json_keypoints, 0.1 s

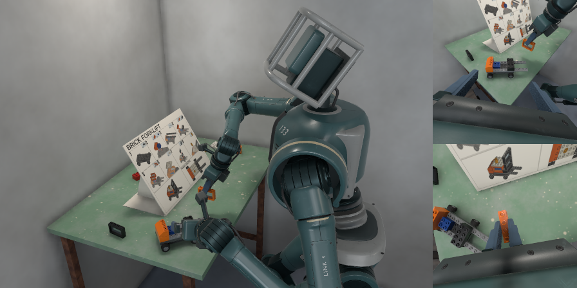R 395 -77 107, 41 -7 -91, -17 -98 0, 15. L 336 206 171, 51 -70 -49, -85 -48 -20, 110. Base. Camera 40 964 802, 26 -87 -43, -96 -28 -3
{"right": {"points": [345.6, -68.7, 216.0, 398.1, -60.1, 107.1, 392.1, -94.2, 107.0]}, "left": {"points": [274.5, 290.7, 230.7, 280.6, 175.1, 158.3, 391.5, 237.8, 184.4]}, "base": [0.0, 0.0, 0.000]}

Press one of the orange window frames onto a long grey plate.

{"right": {"points": [352.5, -39.2, 220.6, 403.3, -28.9, 111.9, 403.3, -48.9, 111.9]}, "left": {"points": [274.6, 290.7, 230.8, 280.7, 175.1, 158.5, 391.6, 237.8, 184.5]}, "base": [0.1, -0.2, 0.000]}
